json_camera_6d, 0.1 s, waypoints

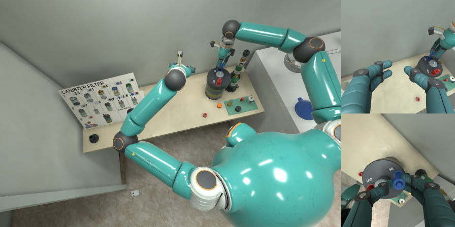R 280 -271 903, 11 36 93, 56 -79 24, 15, tips 0 -16 145, 12 15 146, -12 17 146. L 56 -213 752, 18 -43 88, 98 13 -13, 25, tips 0 22 145, 12 -20 146, -12 -20 147. Base. Camera 988, -8 -37 -93
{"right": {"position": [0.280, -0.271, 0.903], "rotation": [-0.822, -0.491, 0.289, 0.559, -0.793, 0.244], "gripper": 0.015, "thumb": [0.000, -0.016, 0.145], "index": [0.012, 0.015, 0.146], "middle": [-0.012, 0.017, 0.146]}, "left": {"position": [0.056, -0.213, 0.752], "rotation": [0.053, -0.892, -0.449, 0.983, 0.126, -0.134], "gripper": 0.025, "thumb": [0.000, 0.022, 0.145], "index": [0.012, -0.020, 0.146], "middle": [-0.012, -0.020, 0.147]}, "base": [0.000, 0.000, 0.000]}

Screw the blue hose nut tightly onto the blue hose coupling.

{"right": {"position": [0.281, -0.272, 0.905], "rotation": [-0.050, -0.916, 0.397, 0.994, -0.084, -0.070], "gripper": 0.001, "thumb": [0.000, 0.004, 0.136], "index": [0.012, 0.001, 0.140], "middle": [-0.012, 0.000, 0.140]}, "left": {"position": [0.056, -0.214, 0.752], "rotation": [0.054, -0.893, -0.446, 0.984, 0.124, -0.128], "gripper": 0.025, "thumb": [0.000, 0.021, 0.146], "index": [0.012, -0.021, 0.146], "middle": [-0.012, -0.020, 0.147]}, "base": [0.000, 0.000, 0.001]}
